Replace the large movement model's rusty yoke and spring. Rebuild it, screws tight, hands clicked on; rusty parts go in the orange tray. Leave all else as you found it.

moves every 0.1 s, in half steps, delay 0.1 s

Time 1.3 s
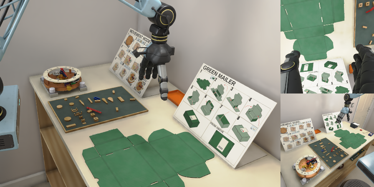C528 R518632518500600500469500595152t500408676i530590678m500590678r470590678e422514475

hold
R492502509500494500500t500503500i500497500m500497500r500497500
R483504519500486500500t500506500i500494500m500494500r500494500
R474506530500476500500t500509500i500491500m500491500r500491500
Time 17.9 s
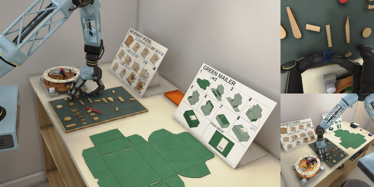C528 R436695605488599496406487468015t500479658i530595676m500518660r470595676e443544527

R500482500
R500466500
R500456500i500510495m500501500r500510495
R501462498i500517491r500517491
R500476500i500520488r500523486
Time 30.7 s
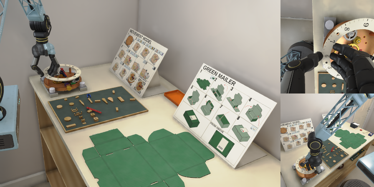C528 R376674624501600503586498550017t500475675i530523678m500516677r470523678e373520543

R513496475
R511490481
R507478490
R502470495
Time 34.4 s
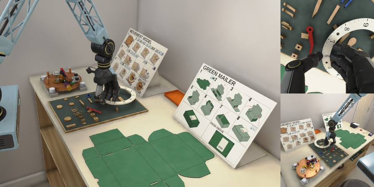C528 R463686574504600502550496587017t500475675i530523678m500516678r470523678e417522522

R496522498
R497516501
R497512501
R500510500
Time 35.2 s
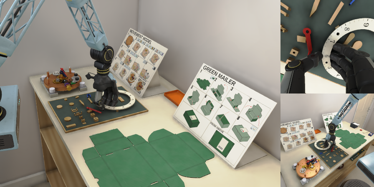C528 R462691574504600503550495587019t500475675i530524678m500517678r470523678e419524525

Rt500507498i500495499m500496499r500495499
Rt500499500i500501500m500501500r500501500
hold
R501502498t500499500i500501500m500501500r500501500
hold
Rt500497500i500502500m500503500r500503500
Rt500492500i500506499m500509499r500507499
Rt500490501i500507500m500513500r500507500
Rt500489502i500505500m500510500r500504500
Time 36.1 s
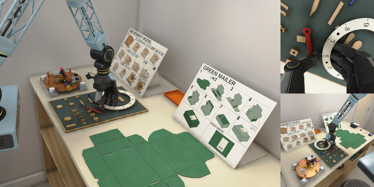C528 R462692574504600503550495587028t500472674i530528678m500523678r470528678e419525524

R498500499t500490502i500501500
R498492499t500490502
R498480499
R500458500t500497501
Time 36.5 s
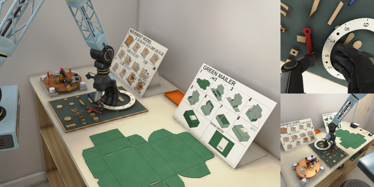C528 R462691574504600503550495587045t500462676i530531678m500531678r470531678e418524523

R500444500t500504500
R500442500499500502500t500507499
R501454498
R503474499
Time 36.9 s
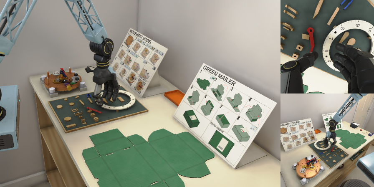C528 R462680574504600503550495587043t500464676i530531678m500531678r470531678e413518518

R500490500t500502500
hold
hold
hold
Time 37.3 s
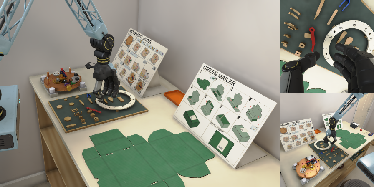C528 R462678574504600503550496587040t500467676i530531678m500531678r470531678e413518517

Rt500497501i500505502m500503501r500504501
Rt500483505i500521503m500517504r500521503
Rt500461506i500553501m500538505r500553501
Rt500448500i500579485m500551500r500579485
Rt500457497i500565481m500544496r500572476
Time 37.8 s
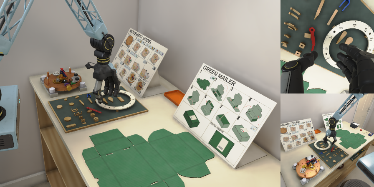C528 R462678574504600503550496587086t500446682i530564683m500555683r470564683e413518517

Ri500537483
Rt500485496i500516489
Rt500491497i500511492r500507494
Rt500495498i500509493
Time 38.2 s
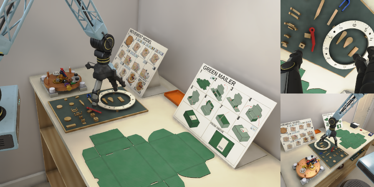C528 R462678574504600503550496587152t500411678i530617663m500589679r470622659e413518517

R500496500t500501499i500506495m500497500
R500490500t500506500m500494500r500501499
R500484500t500509500m500491500
R497478503500504500500t500510499m500490499
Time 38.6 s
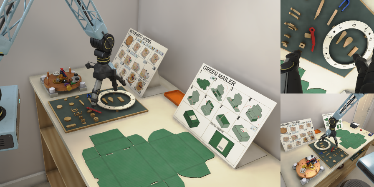C528 R462677574504600503550496587150t500412677i530624657m500585679r470624657e412517516

R492478509500512500500t500510499m500490499
R486482518500520500500t500508499m500490499
R481488522500524500500t500507500m500490500
R481494524500528500500t500506500m500489500
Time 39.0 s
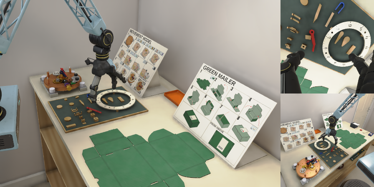C528 R460673577504600503558495582126t500423676i530624657m500572678r470624657e408516517

R480498526500530500500t500507500m500489500
R480500526499530502500t500507500m500488500
R480500526499528502500t500508499m500488500
R478500525500528500500t500508499m500488500
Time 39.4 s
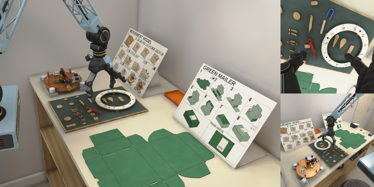C528 R456672582504600502573496568105t500430676i530624657m500559678r470624657e405516522

R478500525500530500500t500509500m500488500
R478500525500530500500t500509500m500488500
R480500526499530502500t500509500m500488500
R478500525499528502500t500510500m500488500
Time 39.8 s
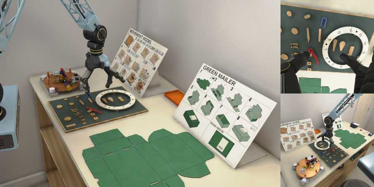C528 R451672587504600501586496551082t500440676i530624657m500545678r470624657e401517526

R478500525500528500500t500510500m500488500
R478500525500528500500t500510500m500488500
R478500525500530500500t500510500m500488500
R480500526500530500500t500511500m500490500
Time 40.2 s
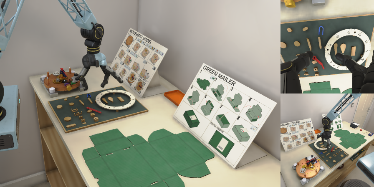C528 R447672592503600500595497533058t500450676i530624657m500531678r470624657e398518530

R480500526500530500500t500512500m500495500
R480498526502528501500t500512500m500496500
R478500525502528501500t500512500m500498500
R478500525500528500500t500512500
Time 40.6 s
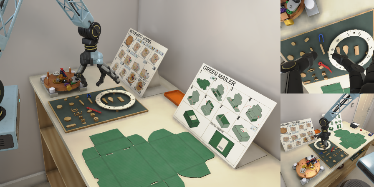C528 R443672597503600499599497512038t500463676i530624657m500524678r470624657e394519534

R478500525500530500500t500501500m500498500
R478500525499530502500t500507498i500497502m500487496r500499502
R479500523501530503500t500502500i500501500m500501500r500501500
R481500524502528501500t500505500m500502501
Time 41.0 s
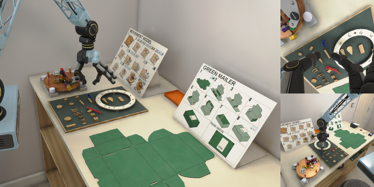C528 R438672602502600498600498491024t500470675i530623658m500517677r470625657e391520538

R480500526500528500500t500503501
R478498525500528500500t500502499i500501500m500498499r500499501
R479498528502530501500t500510497i500495504m500484494r500496504
R478500525502530501500t500502500i500500501m500501500r500499500
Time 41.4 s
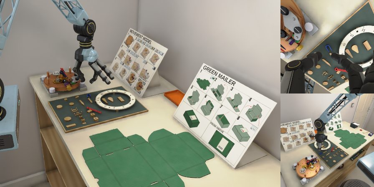C528 R434672608501600498596498471023t500474675i530625657m500520677r470625657e387521541

R479500523500530500500
R478502525500528500500r500502498
R480500526500528500500
R480498526502530501500i500501499
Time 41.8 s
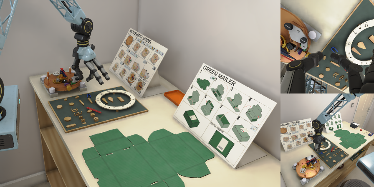C528 R429673613501600499588499452022t500476676i530624658m500521678r470624657e383523545

R480498526502530501500
R478500525502528501500m500501500
R479500523500528500500
R479500523500530500500
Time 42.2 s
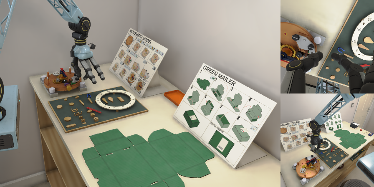C528 R425672618500600499576499435023t500476676i530625657m500522678r470625657e379524548

R478500525500530500500
R480500526502530501500
R480500526502528501500
R481498522502526501500
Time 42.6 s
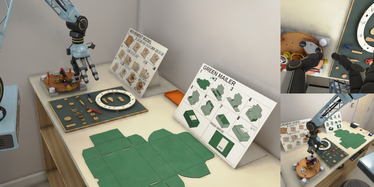C528 R421672623500600499560500420024t500476676i530625657m500523678r470625657e375526551

R483500519500522500500
R486500516500518500500
R488500512500514500500
R492498509501512498500
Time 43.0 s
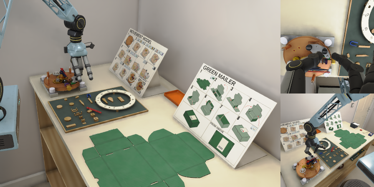C528 R417672627499600500546500411024t500476676i530625657m500523678r470625657e372527553

R496500505
hold
R500500500
hold
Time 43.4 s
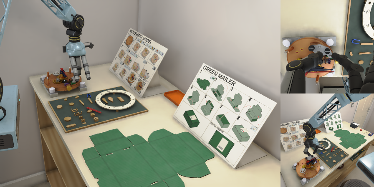C528 R417672628500600500543500410024t500476676i530625657m500523678r470625657e371527554

hold
R500512500
R500524500502500501500
R500532500
R501528498
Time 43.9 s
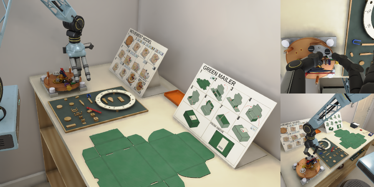C528 R416676628500600500544500410024t500476676i530625657m500523678r470625657e372529555

R501518498
hold
hold
Rt500501500m500499500
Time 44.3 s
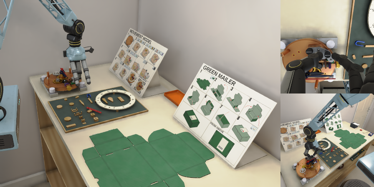C528 R417679628500600501544501410024t500476676i530625657m500523678r470625657e372530556

Rt500503499i500499501m500496499r500499501
Rt500501500i500501500m500499500r500501500
Rt500504500m500496500
Rm500496501
Rt500504500i500499501r500499501
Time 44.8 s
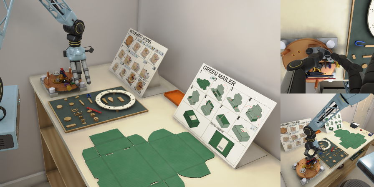C528 R417679628500600501544501410018t500479676i530624657m500520678r470625657e372530556

Rt500504500m500501500
Rt500504500m500501499
Rt500502499m500492497
Rt500503499i500498502m500489497r500498502
R500500500500494500500i500497503r500497503
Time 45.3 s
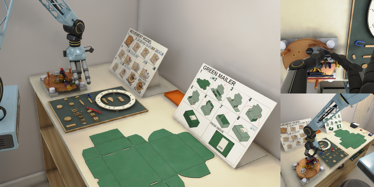C528 R417679628500600500544501410013t500481675i530624657m500518678r470624657e372530556

R500500500500458500500i500496503r500496503
R499500502500420500500
R499500502500396500500i500498501r500498501
R499502502500392500500i500496503r500496503
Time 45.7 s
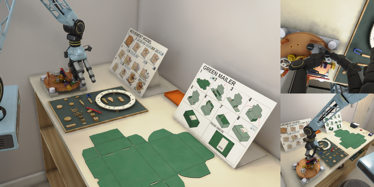C528 R417679628500600500579500439013t500481676i530620661m500517678r470620661e378529554

R499502502500392500500
R500502500500392500500m500492497e540496485
R498502499502392501500t500503498
R498502499502392501500t500504498m500493498
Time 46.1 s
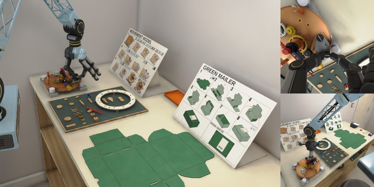C528 R417679628500600501599500510013t500481676i530616664m500517678r470616664e386528551

R498502499500406500500t500502499m500495499
R498500499500444500500t500501500m500499500
R498500499499480502500t500500501m500501500
Rt500499501
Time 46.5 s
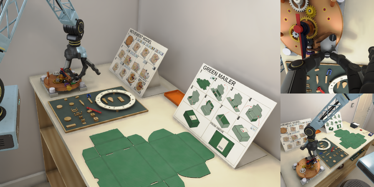C528 R417678628500600501585500552014t500481676i530616664m500518678r470616664e392528549

Rt500498500m500501499
R500500500m500501500
Rt500495500m500504500
Rt500496500m500504500
Ri500501499m500503500r500501499
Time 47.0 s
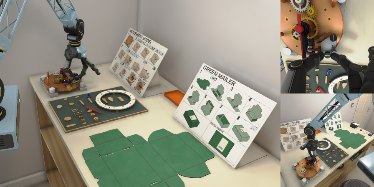C528 R416678628499600500586500552019t500478676i530616664m500521678r470616664e392528549

Ri500504497r500504497
R501500498i500506495r500506495
R502500496500510500500i500506495r500507495
R502500496500546500500i500505496r500505496
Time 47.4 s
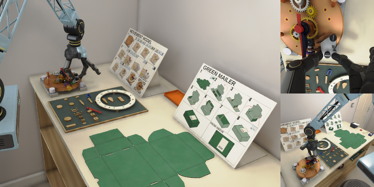C528 R417679628499600500586500551024t500476676i530620660m500523678r470620661e392528549

R501498498500584500500
R497498501500604500500r500501499
R499498502500608500500
R500500500500608500500
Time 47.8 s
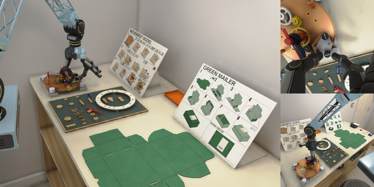C528 R417678628499600501600501496024t500476676i530624657m500523678r470624657e384528552

R500500500500606500500
R500500500500606500500t500503500m500497500
R500500500500608500500t500505500m500495500
R502500501498592499500
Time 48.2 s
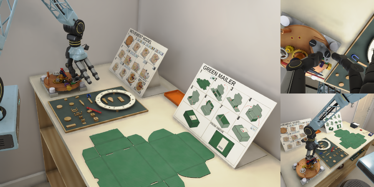C528 R417678628499600501570501429022t500477676i530624657m500522678r470624657e375529555

R500500500498552499500t500505500m500495500
R500502500500502500500t500505500m500500499
R500502500500446500500t500502499m500494498r500499501
R500502500500408500500t500506497i500496503m500488495r500495505
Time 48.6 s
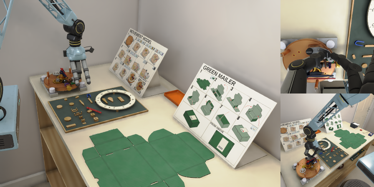C528 R417679628500600501549501413014t500481676i530624657m500519678r470624657e373529556

R499502497500392500500t500503498i500495505m500492497r500493506
R499500497500392500500t500503499i500494505m500492498
R498500499500392500500i500494504r500497502
R498502499500392500500i500496503r500498502
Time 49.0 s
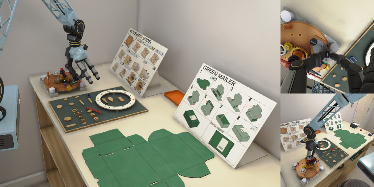C528 R417679628500600500595500469013t500481675i530619662m500518678r470618663e383528553

R499502497502392501500i500497502r500498502
R501502498502392501500
R501500498500416500500t500502499m500496499r500499501
R501500498500456500500t500501500i500501500m500501500r500501499
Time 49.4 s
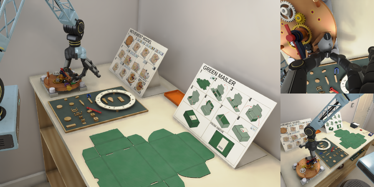C528 R417678628500600501591500542013t500482675i530615664m500517678r470616664e391528549

R498500499500510500500t500499500r500502498
R500500500499562502500m500501500r500503498
R500500500499596502500t500498500i500499500m500501500r500505496
R500500500500608500500t500498500i500499500m500501500r500505496
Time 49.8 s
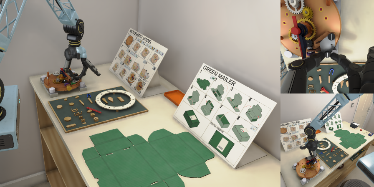C528 R417678628499600500596501527015t500480676i530617664m500519678r470616664e388528551

R500500500500610500500t500496500i500499500m500504500r500500499
R500498500500608500500i500498501m500503500
R502500501500608500500t500501500i500513489m500498500r500505495
R500500500500608500500t500504500m500495500r500507494
